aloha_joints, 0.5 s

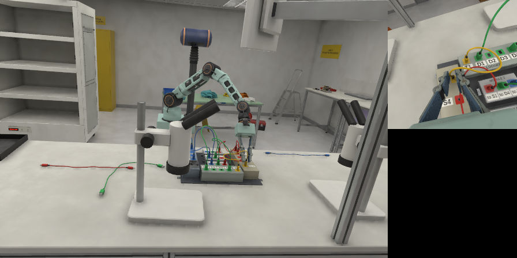R joints -57 46 -24 83 -22 27 62, 641 372 100, 64 -2 -77, -1 -100 1, 19. Torso joints 430. Base. Camera 1758 -45 606, -94 11 -31, 9 99 8
[-0.990, 0.794, -0.424, 1.448, -0.391, 0.465, 1.076, 0.14, 0.430, 0.000, 0.000, 0.000]

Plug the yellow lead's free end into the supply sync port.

[-0.996, 0.819, -0.432, 1.455, -0.391, 0.439, 1.092, 0.14, 0.430, 0.000, 0.000, 0.000]
